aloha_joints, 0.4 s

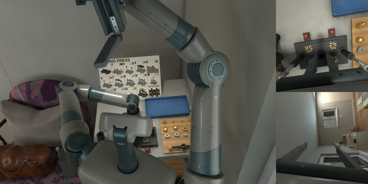R joints 144 -9 -47 64 51 86 53, -1 -5 1904, -93 -35 9, 0 -25 -97, 128. L joints 83 53 -103 119 -103 76 -80, 505 277 909, -1 0 -100, 53 -85 0, 34. Torso joints 783. Base. Camera -316 -307 2119, 63 41 -66, 49 -87 -7
[1.448, 0.929, -1.790, 2.075, -1.790, 1.332, -1.400, 0.26, 2.505, -0.149, -0.820, 1.109, 0.885, 1.505, 0.926, 1.00, 0.783, 0.000, 0.000, 0.000]

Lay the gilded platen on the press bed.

[1.452, 0.927, -1.801, 2.073, -1.791, 1.324, -1.399, 0.19, 2.506, -0.150, -0.819, 1.104, 0.886, 1.506, 0.928, 1.00, 0.782, 0.000, 0.000, 0.000]
